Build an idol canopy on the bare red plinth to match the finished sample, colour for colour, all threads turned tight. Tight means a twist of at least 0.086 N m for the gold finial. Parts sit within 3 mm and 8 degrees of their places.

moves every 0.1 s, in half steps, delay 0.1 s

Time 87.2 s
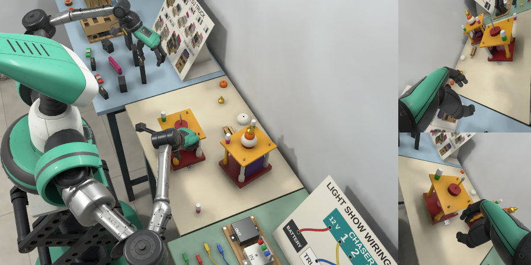C550 R486776456500600501549499587029t515525624i524569625m506569625r490540566l478539560e467733349 L453763561500600500407500537054t515488624i524419626m506419625r490460566l478461560e350732574

R533556418497510501500
R533556420499510502500
R531554424500510500500
R530550428498510499500
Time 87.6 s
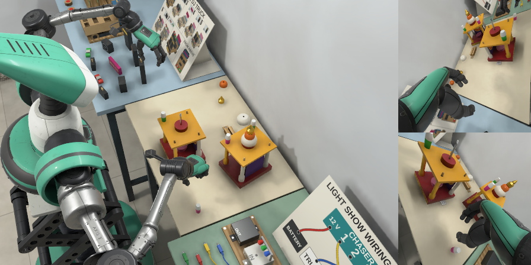C550 R494789438500600500555500584029t515525624i524569625m506569625r490540566l478539560e451734338 L453763561500600500407500537054t515488624i524419626m506419625r490460566l478461560e350732574

R524544445
R515534465498504499500
R506518483
hold
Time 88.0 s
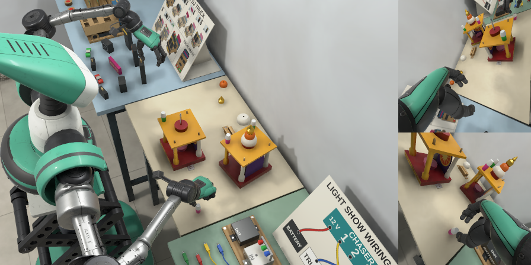C550 R499799426500600499559501581029t515525624i524569625m506569625r490540566l478539560e444733335 L453763561499600500407500537054t515488624i524419626m506419625r490460566l478461560e350732574

hold
hold
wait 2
R499500502
hold
